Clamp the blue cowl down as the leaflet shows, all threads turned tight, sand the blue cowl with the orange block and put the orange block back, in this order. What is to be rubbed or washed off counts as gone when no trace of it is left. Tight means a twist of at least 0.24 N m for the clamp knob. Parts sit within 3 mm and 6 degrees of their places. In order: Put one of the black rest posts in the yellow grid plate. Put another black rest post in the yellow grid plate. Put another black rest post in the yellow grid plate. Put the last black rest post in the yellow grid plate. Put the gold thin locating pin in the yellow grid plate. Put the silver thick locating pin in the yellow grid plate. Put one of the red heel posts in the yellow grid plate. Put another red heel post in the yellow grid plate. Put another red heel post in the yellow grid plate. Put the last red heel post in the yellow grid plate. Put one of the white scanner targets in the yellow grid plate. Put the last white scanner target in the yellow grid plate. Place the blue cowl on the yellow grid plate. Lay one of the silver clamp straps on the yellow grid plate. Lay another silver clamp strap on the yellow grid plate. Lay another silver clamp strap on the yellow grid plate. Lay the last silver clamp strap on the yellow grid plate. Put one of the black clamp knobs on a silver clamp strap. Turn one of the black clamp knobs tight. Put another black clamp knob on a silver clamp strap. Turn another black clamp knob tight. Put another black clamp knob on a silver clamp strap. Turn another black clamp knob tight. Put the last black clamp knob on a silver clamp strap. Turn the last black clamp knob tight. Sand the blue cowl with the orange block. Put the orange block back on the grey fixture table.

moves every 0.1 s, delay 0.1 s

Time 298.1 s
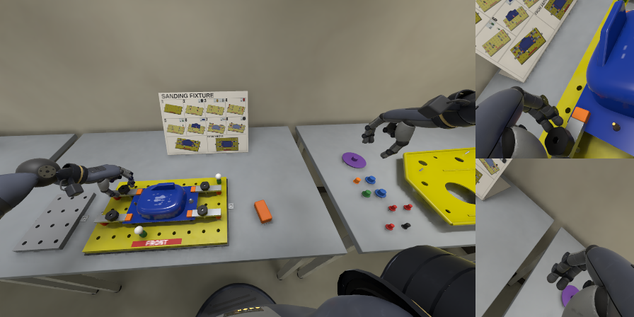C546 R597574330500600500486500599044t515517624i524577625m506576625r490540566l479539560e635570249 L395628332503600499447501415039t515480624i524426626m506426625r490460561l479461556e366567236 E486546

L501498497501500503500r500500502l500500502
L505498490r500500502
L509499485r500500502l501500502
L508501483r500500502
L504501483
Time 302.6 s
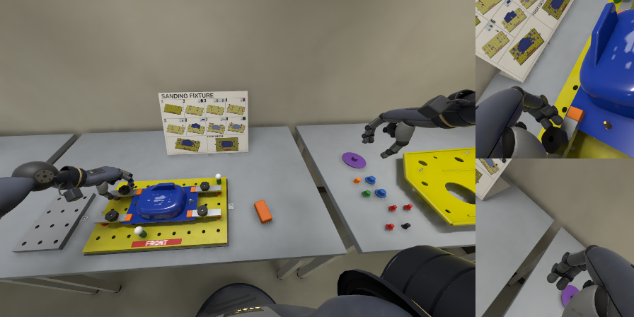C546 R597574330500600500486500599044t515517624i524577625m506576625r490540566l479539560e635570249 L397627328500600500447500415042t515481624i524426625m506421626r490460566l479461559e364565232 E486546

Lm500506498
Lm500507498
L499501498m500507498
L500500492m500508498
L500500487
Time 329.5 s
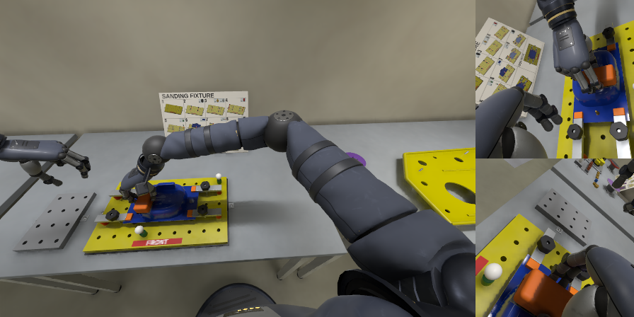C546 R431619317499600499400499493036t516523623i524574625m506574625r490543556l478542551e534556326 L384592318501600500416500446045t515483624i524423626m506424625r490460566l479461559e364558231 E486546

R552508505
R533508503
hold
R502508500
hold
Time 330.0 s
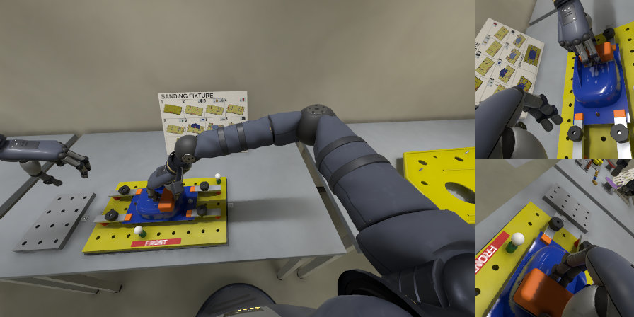C546 R444619318499600499400499493036t516523624i524574625m506573625r490543556l478542551e546555328 L383591318500600500416500446045t515483624i524423626m506424625r490460566l479461559e363558231 E486546

R498508500
R480508499
R460508498
R449508497
R455508497
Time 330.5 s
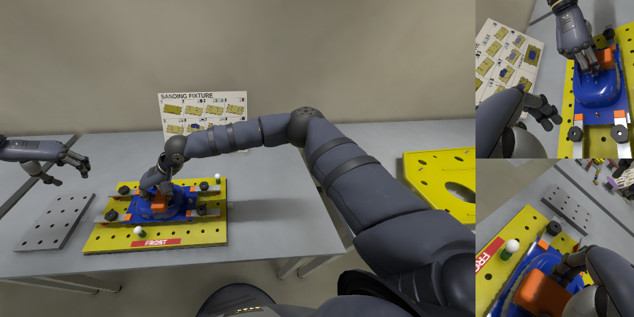C546 R430619318499600498400499493036t516523624i524574625m506573625r490543556l478542551e532558325 L383591318500600500416500446045t515483624i524423626m506424625r490460566l479461559e363558231 E486546

R492508499
R532508502
R552508505
R549508505
R511508501
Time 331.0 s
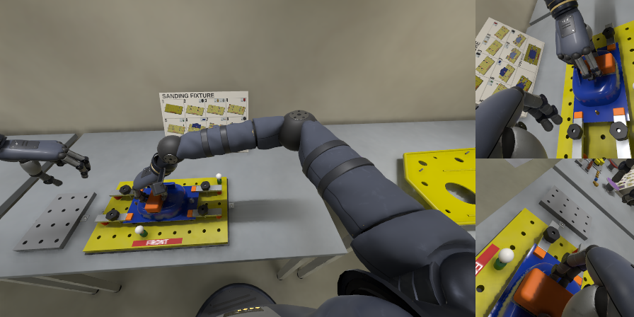C546 R441619318498600499400498493036t516523623i524574625m506574625r490543556l478542551e543558327 L383591318500600500416500446045t515483624i524423626m506424625r490460566l479461559e363558231 E486546

R470508498
R450508497
R454509497
R492509500
R532508503
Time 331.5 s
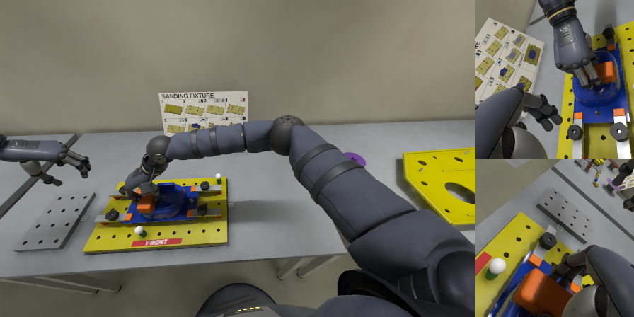C546 R427619317499600499400499493036t516523623i524574625m506574624r490543556l478542551e530560324 L384591318501600500416500446045t515483624i524423626m506424625r490460566l479461559e364558231 E486546

R552508505
R549508504
R511508501
R471508499
R451509497
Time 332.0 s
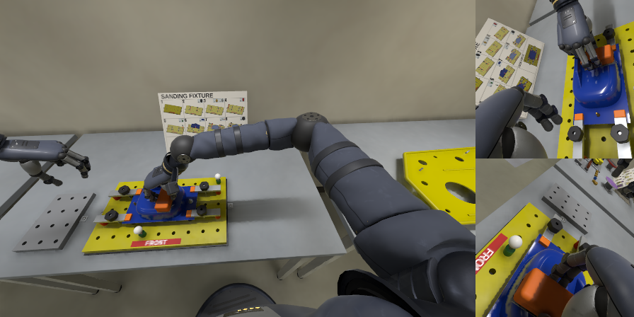C546 R435619318499600499400499493036t516523623i524574625m506574625r490543556l478542551e537561326 L383591318500600500416500446045t515483624i524423626m506424625r490460566l479461559e362558231 E486546

R454508497
R492508500
R532509503
R552508505
R549508505
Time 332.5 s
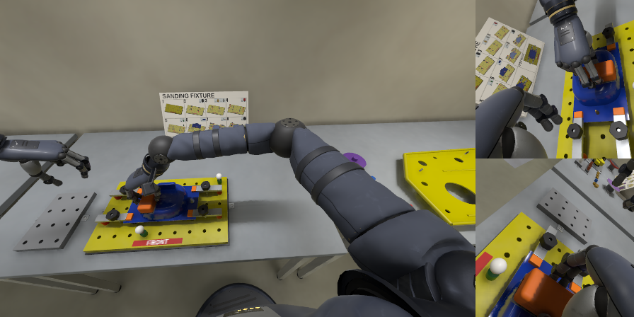C546 R436619318499600499400499493036t516523623i524574625m506574625r490543556l478542551e540562326 L383591318500600500416500446045t515483624i524423626m506424625r490460566l479461559e364558231 E486546

R511508502
R471509498
R451509497
R454508497
R492509499
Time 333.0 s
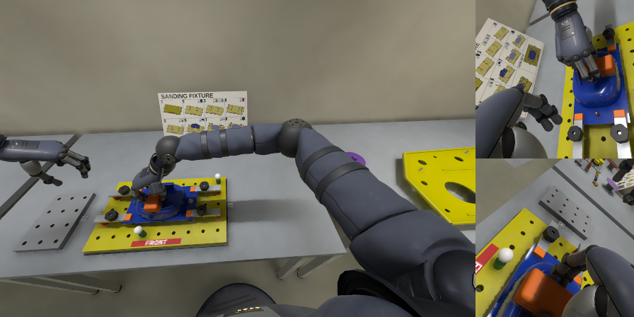C546 R426619317499600499400499493036t516523623i524574625m506573624r490543556l478542551e529564324 L383591318500600500416500446045t515483624i524423626m506424625r490460566l479461559e364558231 E486546

R532509502
R553508505
R549508505
R511508502
R471508499
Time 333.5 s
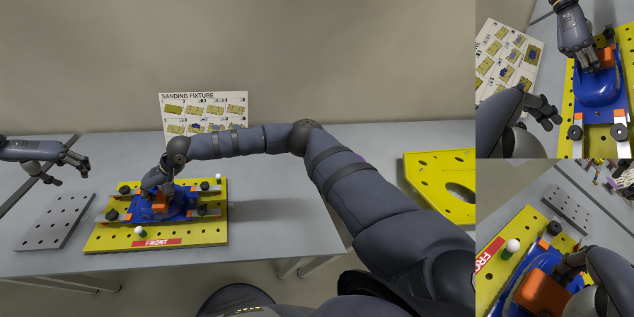C546 R441619318498600499400498494036t516523623i524574625m506574625r490543556l478542551e543564326 L383591318500600500416500446045t515483624i524423626m506424625r490460566l479461559e362558231 E486546

R450508497
R454508497
R492509499
R532508503
R552508505
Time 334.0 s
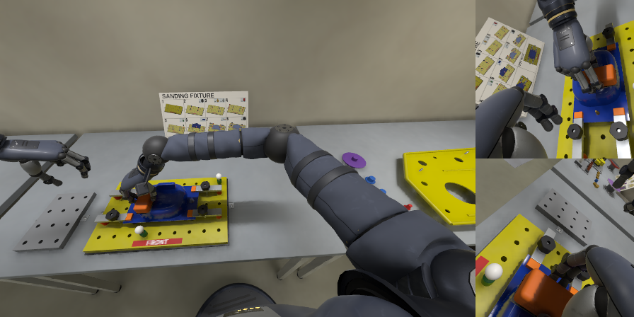C546 R429619317499600499400499493036t516523623i524574625m506574625r490543556l478542551e536566325 L384592318501600500416500446045t515483624i524423626m506424625r490460566l479461559e365558231 E486546

R549509505
R511508501
R471509498
R450509497
R454509498
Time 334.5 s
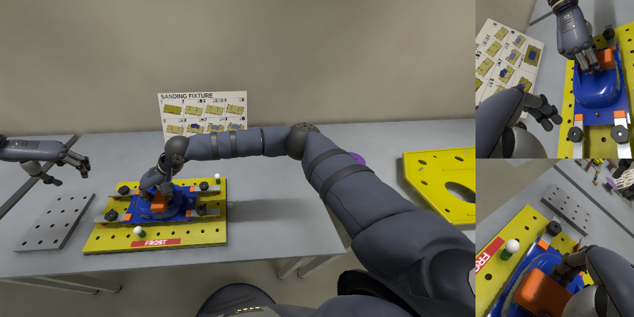C546 R432619318499600499400499493036t516523623i524574625m506574625r490543556l478542551e533567324 L383591318500600500416500446045t515483624i524423626m506424625r490460566l479461559e363558231 E486546

R492509500
R532508503
R552508505
R553509505
R533508503
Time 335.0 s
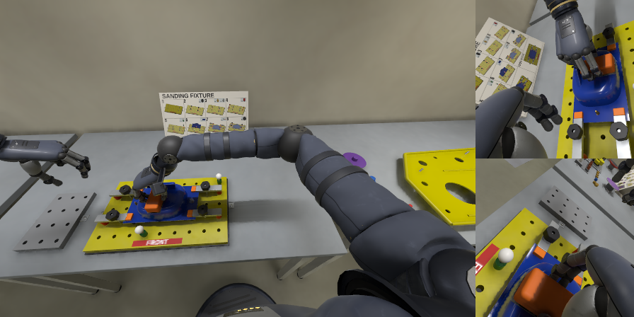C546 R439619318498600499400498493036t516523623i524574625m506574625r490543556l478542551e545568326 L383591318500600500416500446045t515483624i524423626m506424625r490460566l479461559e363558231 E486546

hold
hold
hold
R502497500
R504487500e502489502
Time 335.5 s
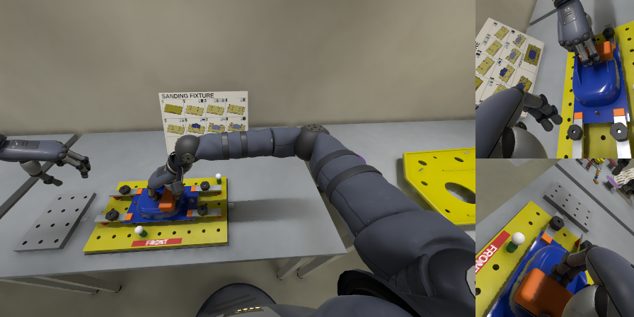C546 R444619318499600499400499493036t516523623i524574625m506574625r490543556l478542551e548567327 L383591318500600500416500446045t515483624i524423626m506424625r490460566l479461559e363558231 E486546

R512481501500499500500e514486503
R525483500500498500500
R538493500500497500500
R546502501500496500500
R549509501499496500500
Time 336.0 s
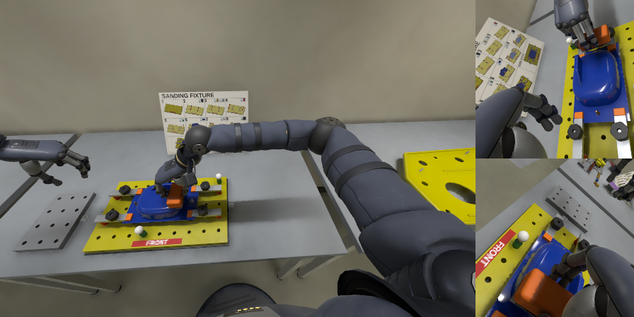C546 R458613318500600499401499490036t516523624i524574625m506574625r490543556l478542551e564564327 L383591318500600500416500446045t515483624i524423626m506424625r490460566l479461559e364558231 E486546

R548512501499496500500
R548514500500496500500e545503488
R548514500500495500500
R548514500499496500500
R547514500499496500500
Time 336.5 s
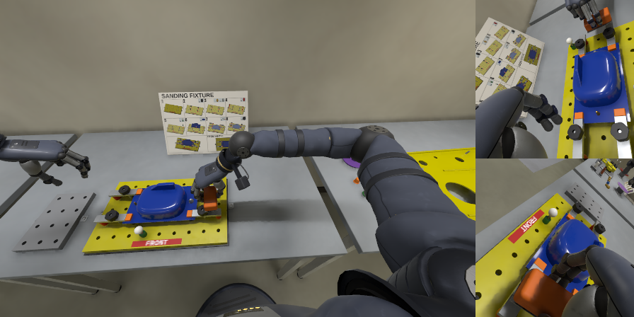C546 R484620318499600499402499482036t516523624i524574625m506574625r490543556l478542551e590567319 L383591318500600499416500446045t515483624i524423626m506424625r490460566l479461559e364558231 E486546

R547515501500496499500
R546516501500496499500
R546516500500496500500
R546517500500496500500e532497474
R544519501499496499500e527496476
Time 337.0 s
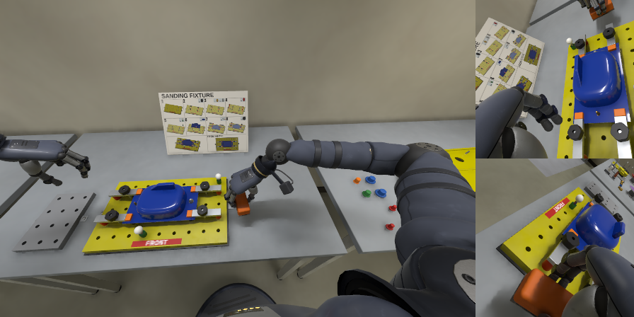C546 R510628318499600499403498475036t516523624i524574625m506574625r490543556l478542551e610568304 L383591318500600499416500446045t515483624i524423626m506424625r490460566l479461559e364558231 E486546

R539520501499496499500e521499479
R527521501500497500500
R514519500
R505512500
hold
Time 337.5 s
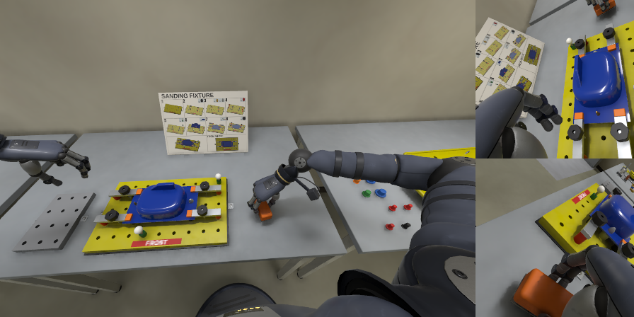C546 R526639319499600498405498470036t516523624i524574625m506574625r490543556l478542551e616569297 L383591318500600499416500446045t515483624i524423626m506424625r490460566l479461559e363558231 E486546

R500500500
hold
hold
R500502500500499500500
R500504500
R500505500501499500500
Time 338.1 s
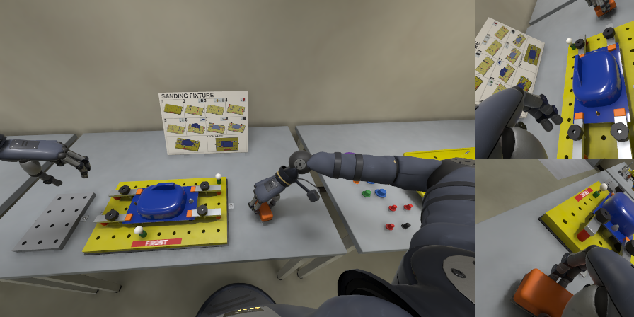C546 R526640319499600498405499469036t516523624i524574625m506574625r490543556l478542551e616569298 L383591318500600499416500446045t515483624i524423626m506424625r490460566l479461559e363558231 E486546

R500506500
R500506500501499500500
R500505500
R500505500
R500506500
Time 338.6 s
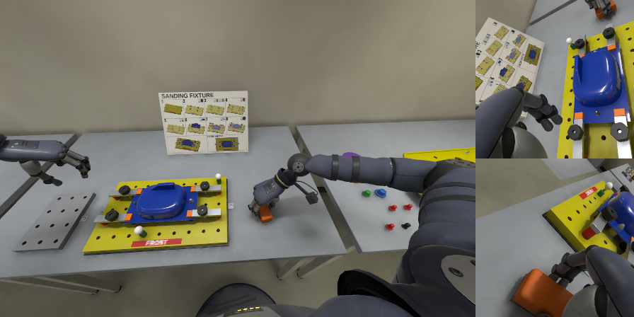C546 R526643319499600500405499468036t516523624i524574625m506574625r490543556l478542551e616571298 L383591318500600499416500446045t515483624i524423626m506424625r490460566l479461559e363558231 E486546

R500505500
R500500500
hold
R500500500
hold
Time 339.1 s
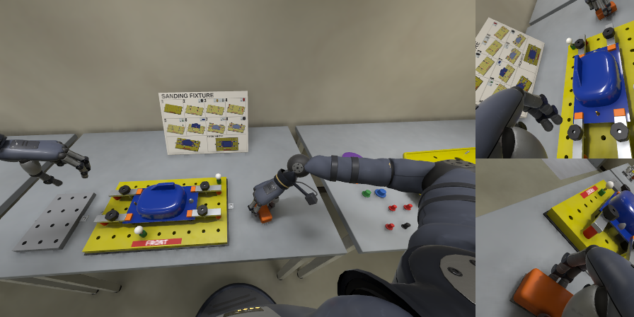C546 R526643319499600500405499468036t516523624i524574625m506574625r490543556l478542551e616571298 L383591318500600499416500446045t515483624i524423626m506424625r490460566l479461559e364558231 E486546

hold
hold
Rt501521495i499489498m500489497 L498491494500492500500
Rt500505499i500497499m500497499 L495483486500483500500
R501499500t500499500i500501500m500501500 L493480477500477500500
Rt500498500i500503500m500503500 L491481471500474500500
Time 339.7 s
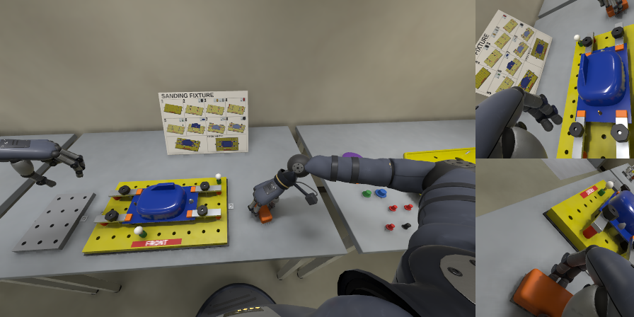C546 R526643319499600500405499468039t516521624i524575625m506575625r490543556l478542551e616571298 L381585312500600499430500428045t515483624i524423626m506424625r490460566l479461559e363555221 E486546

R500499500t500497500i500504500m500504500 L490483468500473500500
Rt500494500i500505500m500505500r500499501l500500501 L489485468500473500500
R500498500t500490500i500508500m500508500r500498503l500498504 L489485468500472500500
R500497500t499492500i500504500m500505500r500499503l500499503 L489486468500472500500
R500489500r500498506l500499504 L489487467500473500500
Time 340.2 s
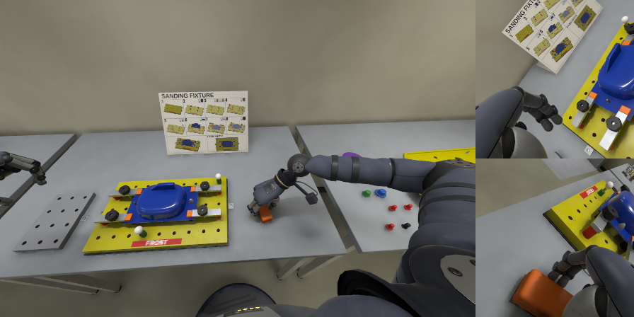C546 R526642319499600500405499468056t516512624i524583625m506583625r490541559l478541553e616571298 L375577294500600500476500403045t515483624i524423626m506424625r490460566l479461559e366550195 E486546

R500479500 L489488467500473500500
R500473499r500500504l501498504 L489490467500473500500e515497466
R500470499r500500502 L489492468500474500500
R500464500i500500501r500500502l501499503 L491499475499479500500
R500459501r500500502 L494505483499484500500
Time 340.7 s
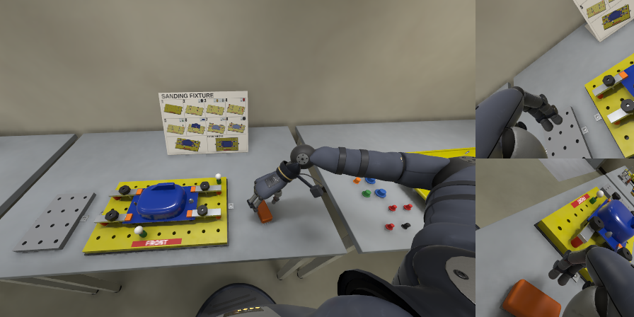C546 R526629319499600500405499468058t515510624i524583625m506583625r490541564l478539558e618565297 L370572278500600501521501402045t515483624i524423626m506424625r490460566l479461559e374547177 E486546

R500465501r500500502 L497504492499491500500
R500475500
R500487500
R500496500
hold
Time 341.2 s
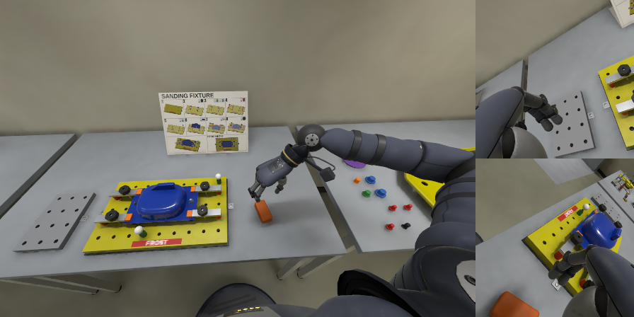C546 R526615319499600500405499468058t515510624i524583626m506583625r490540566l479539559e619562296 L369574275500600500532500405045t515483624i524423626m506424625r490460566l479461559e376546175 E486546

R500500500
hold
hold
hold
hold
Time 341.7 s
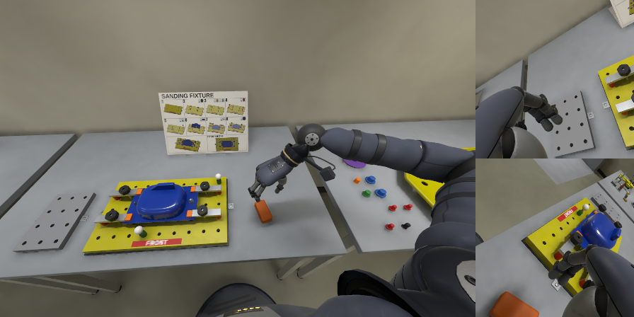C546 R526615319499600500405499468058t515510624i524583626m506583625r490540566l479539559e619562296 L369574275500600500532500405045t515483624i524423626m506424625r490460566l479461559e376546175 E486546

hold
hold
hold
hold
hold
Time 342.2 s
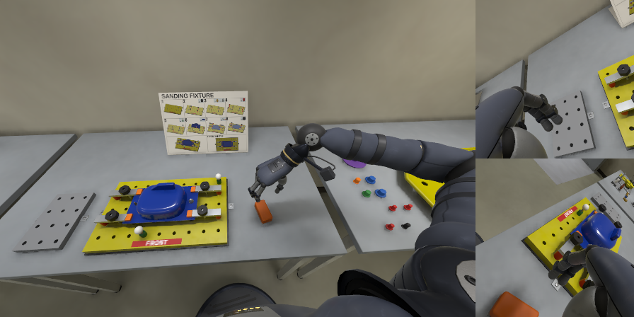C546 R526615319499600500405499468058t515510624i524583626m506583625r490540566l479539559e619562296 L369574275500600500532500405045t515483624i524423626m506424625r490460566l479461559e376546175 E486546

done
